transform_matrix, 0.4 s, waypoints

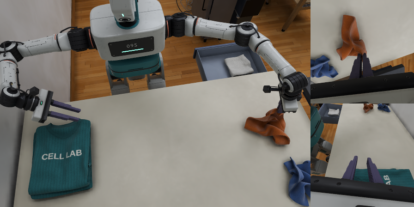R 384 -294 993, 14 75 -64, 98 -18 0, 32. L 513 629 948, 2 27 -96, -96 26 6, 5. Base. Camera 843 -6 1871, -45 7 -89, 18 98 -2
right matrix: 0.116 0.984 0.139 0.384 0.633 -0.181 0.752 -0.294 0.765 0.001 -0.644 0.993; gripper: 0.032
left matrix: -0.262 -0.965 0.017 0.513 -0.927 0.257 0.272 0.629 -0.267 0.056 -0.962 0.948; gripper: 0.005
base: 0.000 0.000 0.000

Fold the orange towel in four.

left matrix: -0.259 -0.966 0.013 0.513 -0.930 0.253 0.267 0.627 -0.261 0.057 -0.964 0.951; gripper: 0.006
